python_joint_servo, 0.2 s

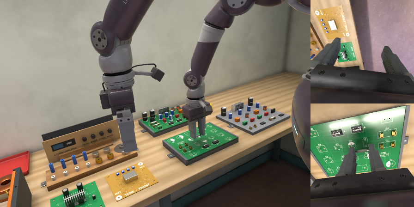R joints -3 30 52 75 -1 24 38, 442 -171 53, -1 -1 -100, 56 83 -1, 31. L joints -1 36 -1 99 0 46 37, 494 179 235, 0 0 -100, -59 81 0, 94. Torso joints 756. Base. Camera 205 538 482, 47 -81 -36, -88 -46 -11
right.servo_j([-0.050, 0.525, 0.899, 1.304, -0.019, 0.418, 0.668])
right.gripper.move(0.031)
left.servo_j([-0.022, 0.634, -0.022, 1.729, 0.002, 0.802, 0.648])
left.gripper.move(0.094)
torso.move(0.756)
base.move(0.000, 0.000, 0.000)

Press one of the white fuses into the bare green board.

right.servo_j([-0.128, 0.647, 0.820, 1.176, 0.000, 0.497, 0.727])
right.gripper.move(0.000)
left.servo_j([-0.022, 0.634, -0.022, 1.729, 0.003, 0.802, 0.647])
